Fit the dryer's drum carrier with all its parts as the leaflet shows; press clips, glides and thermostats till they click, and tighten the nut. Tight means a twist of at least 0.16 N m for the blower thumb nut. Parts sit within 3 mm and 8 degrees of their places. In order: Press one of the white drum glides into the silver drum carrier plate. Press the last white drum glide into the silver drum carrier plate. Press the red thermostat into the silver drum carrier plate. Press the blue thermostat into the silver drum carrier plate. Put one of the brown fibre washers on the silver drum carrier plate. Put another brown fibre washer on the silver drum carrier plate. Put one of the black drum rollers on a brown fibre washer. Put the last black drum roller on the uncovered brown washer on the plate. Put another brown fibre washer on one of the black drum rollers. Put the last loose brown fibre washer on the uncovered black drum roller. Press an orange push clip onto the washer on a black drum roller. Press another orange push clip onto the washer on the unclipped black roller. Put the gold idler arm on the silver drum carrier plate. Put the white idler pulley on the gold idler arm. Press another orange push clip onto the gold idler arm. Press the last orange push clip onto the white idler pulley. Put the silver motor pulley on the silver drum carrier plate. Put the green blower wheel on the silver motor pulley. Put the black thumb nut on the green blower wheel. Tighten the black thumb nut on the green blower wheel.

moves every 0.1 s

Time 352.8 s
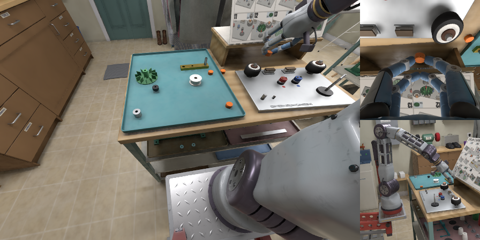C555 R586551369494580559401500490017t518484647i518516646m482506643r482493643e546464258

R509508489
R481507488
R461500486499501499500
R458494485
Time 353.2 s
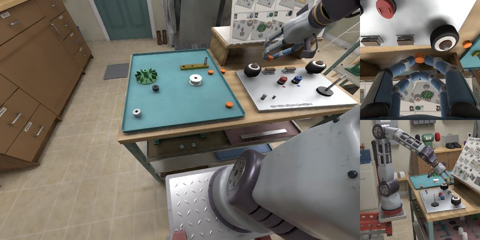C555 R582553365496581558400500492017t518484647i518516646m482506643r482493643e543463254

R465491487500500500500
R475494492
R487497496
hold
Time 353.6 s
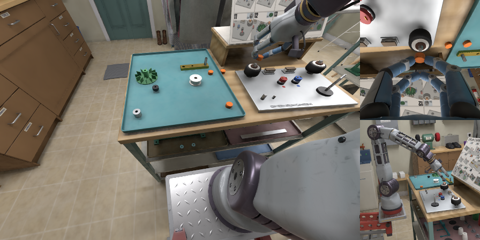C555 R571551361496581559400500493017t518484647i518516646m482506643r482493643e539464245

hold
hold
R499506501500500498500
R499511502500500496500
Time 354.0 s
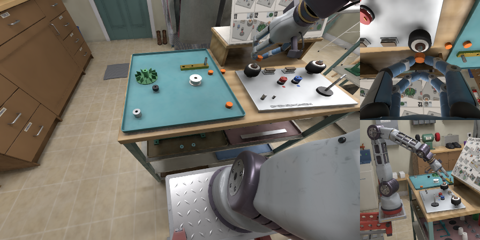C555 R571552361497581558400502493017t518484647i518516646m482506643r482493643e539464245

R498513502500500496500
R500510500
R500508500
R500508500
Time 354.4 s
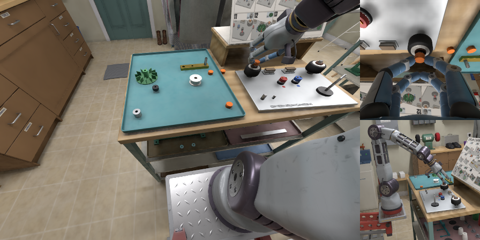C555 R571556361499581559400504493017t518484647i518516646m482506643r482493643e540464246

R500508500
R500508500
hold
hold
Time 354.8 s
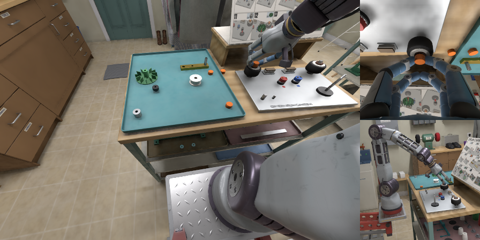C555 R571558361499581559400505493016t518484647i518516646m482506643r482493643e540464247

R500500499
R500498499
hold
R500498500
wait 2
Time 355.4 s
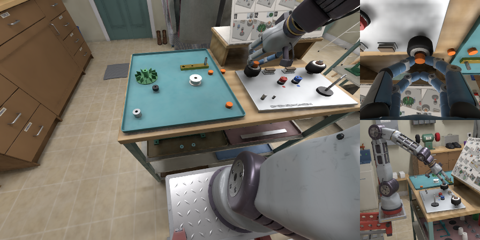C555 R571558361499581559400504493017t518484647i518516646m482506643r482493643e540464247

hold
Rt500505498i500493498m500498500r500501500
R500498499t499500500i500499500m500499500r500501500
Rt500499500i500501500m500501500r500499500
hold
Rt500499500i500501500m500502500r500499500
R500499500m500502500r500498500
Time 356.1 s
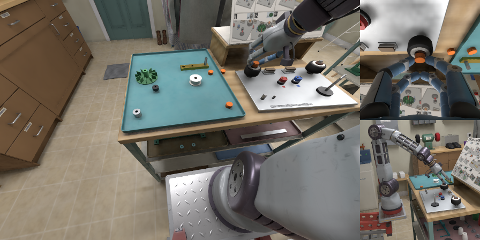C555 R571557361499581559400505493021t518482647i518519647m482508643r482492643e540464247

R500493500t500495499i500505499m500506500r500494500
R499486499t500493499i500507499m500512502r500488502
R494484493499497499500t500495500i500506500m500513503r500488503
R487488485497494498500i500502500m500510503r500490503
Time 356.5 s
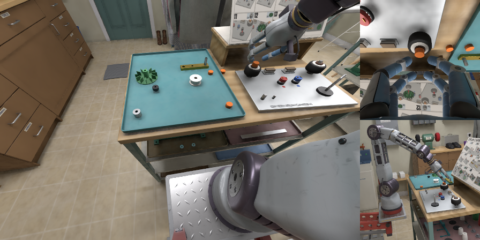C555 R570553360499581558400505491032t518476646i518524646m482518645r482482644e539464244

R479497473494487495500m500506502
R472507465490481493500r500497501
R469512462486476492500m500502500
R470512463484473491500r500499500
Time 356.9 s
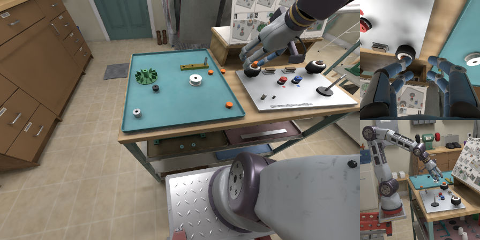C555 R560554347494588547406511467033t518476647i518524646m482523647r482477646e537465234

R472512465484472491500m500501500r500499500
R473511467484471491500
R473511469483471491500
R473511470484471491500
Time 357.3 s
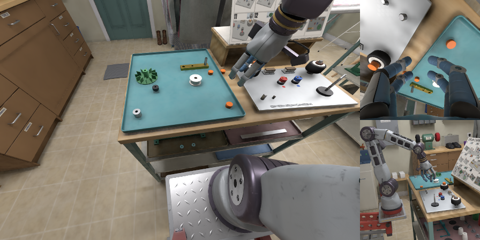C555 R549559333493597523428511431033t518476647i518524646m482524646r482476646e539466231

R474511470485472492500
R475510470486474493500
R479508475489479495500
R484507482493485496500
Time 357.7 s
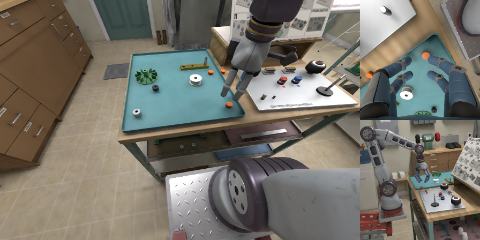C555 R539563321499600503458503409033t518476647i518524646m482524646r482476646e544466231

R492504490
R497501496498498500500
R500500500
hold
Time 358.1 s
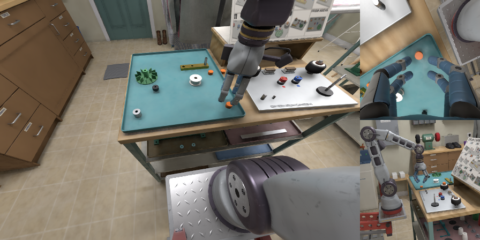C555 R537564318500600500464500407033t518476647i518524646m482524646r482476646e545466231

hold
R499510501
R498520503
R498523502
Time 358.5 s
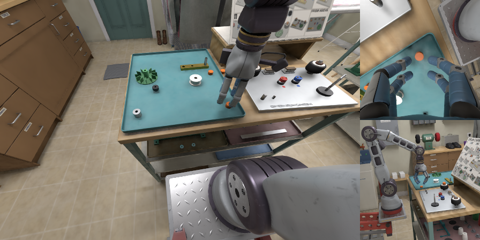C555 R537568319500600500464500407033t518476647i518524646m482524646r482476646e545465234

R499518501
R500510500
hold
hold
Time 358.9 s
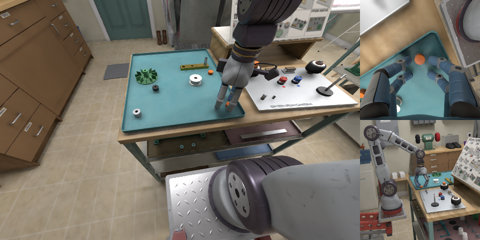C555 R536573319500600500464500407033t518476647i518524646m482524646r482476646e544465237

hold
R500500500t500504500i500497500m500497500r500503500
R500501500t500506500i500494500m500493500r500506500
Rt500506500i500491500m500495500r500509500
Rt500506500i500496500m500495500r500504500
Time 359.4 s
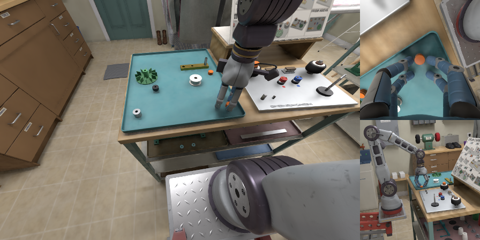C555 R536573319500600500464500407022t518481647i518519646m482519647r482481646e544465237

Rt500505500i500496500m500495500r500505500
Rt500503499i500497499m500497499r500502499
Rt500505497i500491497m500493497r500507497
Rt500508496i500486494m500490495r500511495
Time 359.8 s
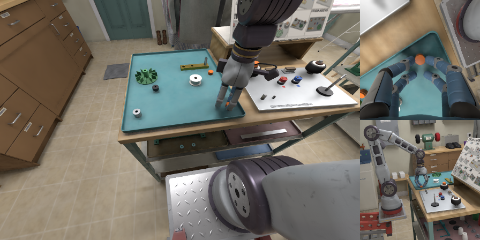C555 R536573319500600500464500407019t518483647i518518646m482514645r482486645e544465237

Rm500491496
Rt500509497i500486495m500493498r500507498
Ri500487496m500497500r500503500
hold
